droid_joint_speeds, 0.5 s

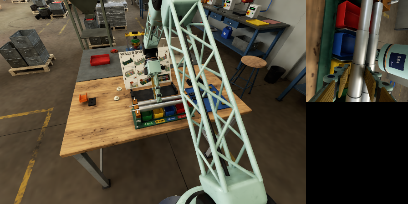R joints 1 52 88 0 82 -91, 684 -12 115, -67 0 -75, -75 0 67, 42. Torso joints 166. Base. Head -15 45. Camera 59 189 738, 68 -18 -71, -26 -97 0

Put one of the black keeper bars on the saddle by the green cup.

[0.00, -0.05, -0.14, 0.00, 0.20, 0.00, 0.76, 0.000, 0.000, 0.000, 0.000, 0.00, 0.00]
